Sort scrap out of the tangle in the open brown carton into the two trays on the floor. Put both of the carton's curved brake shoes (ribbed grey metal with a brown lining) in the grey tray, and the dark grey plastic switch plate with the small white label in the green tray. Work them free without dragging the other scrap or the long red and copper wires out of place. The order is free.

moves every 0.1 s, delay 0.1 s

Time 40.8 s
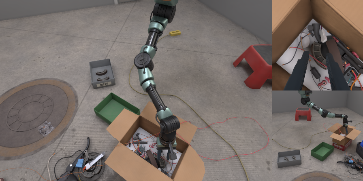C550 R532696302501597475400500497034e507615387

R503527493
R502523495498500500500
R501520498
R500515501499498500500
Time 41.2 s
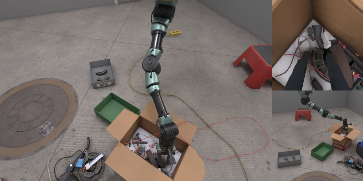C550 R533707299501596472400500498034e516618386

R500509503499494501500
R499505504498489502500
R499503506497485502500
R499501507497485502500e478503508
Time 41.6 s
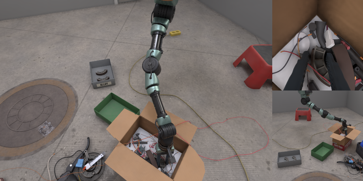C550 R533711301503595469402498482034e514621388

R500499505497486502500e480496504
R501499504497486502500e482484496
R503500505498487501500e487472489
R498501506499491501500e494466486
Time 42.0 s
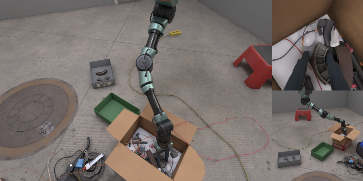C550 R533710303507594466407494464034e508618388

R494501504e499476490
R495501502500499500487
hold
hold
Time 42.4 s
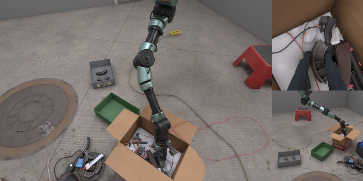C550 R532711304508594466409493459027e506608384

hold
R500500500
R501497501500500500490
R503492502
R502484501
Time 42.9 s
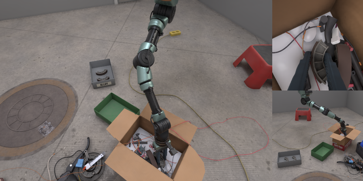C550 R532710304508594466409493459027e505608384

R501478501
R501476501
R502479501e493482498
R500487500
